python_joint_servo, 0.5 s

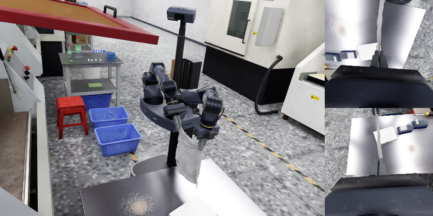R joints -66 79 -3 29 7 51 -20, 340 496 1068, 9 65 -76, 99 -14 0, 2. L joints 67 46 63 27 -59 108 -142, 368 690 1070, -1 -9 -100, -99 13 0, 3. Torso joints 523. Camera 1095 1296 1686, -56 -71 -43, -81 58 9
right.servo_j([-1.158, 1.382, -0.046, 0.509, 0.131, 0.888, -0.354])
right.gripper.move(0.002)
left.servo_j([1.164, 0.804, 1.095, 0.471, -1.031, 1.891, -2.479])
left.gripper.move(0.003)
torso.move(0.523)

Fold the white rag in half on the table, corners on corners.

right.servo_j([-1.157, 1.382, -0.044, 0.509, 0.131, 0.889, -0.358])
right.gripper.move(0.000)
left.servo_j([1.163, 0.804, 1.095, 0.470, -1.032, 1.892, -2.483])
left.gripper.move(0.000)
